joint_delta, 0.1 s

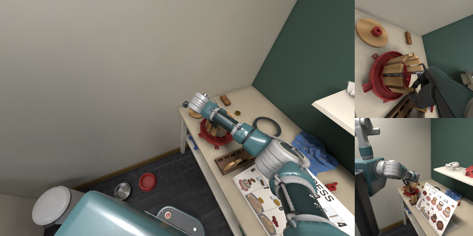R joints 59 7 -80 73 21 -104 68, 575 -8 163, -20 -42 -89, 95 -30 -7, 0, tips 15 36 124, 16 56 125, 6 45 63, -10 43 56, -22 42 51. Torso joints 848. Base. Camera 123 27 762, 55 23 -80, 39 -92 0

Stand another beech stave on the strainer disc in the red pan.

R496497500490499507500500t502513496i502486495m500500500r500500500l500500500 B500500500
